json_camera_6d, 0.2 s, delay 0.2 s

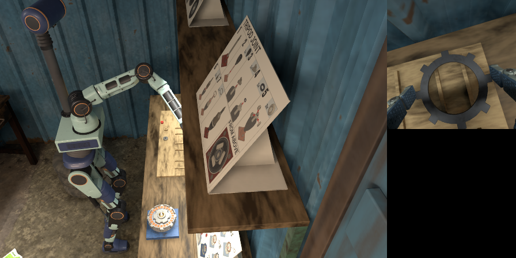R 104 169 1779, 47 66 59, 4 65 -76, 133. Base. Camera 2135, -2 -76 -65
{"arm": {"position": [0.104, 0.169, 1.779], "rotation": [0.882, -0.381, -0.276, 0.044, 0.651, -0.758], "gripper": 0.133}, "base": [0.000, 0.000, 0.000]}

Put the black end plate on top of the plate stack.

{"arm": {"position": [0.066, 0.172, 1.715], "rotation": [0.887, -0.311, -0.342, -0.064, 0.651, -0.757], "gripper": 0.120}, "base": [0.000, 0.000, 0.000]}
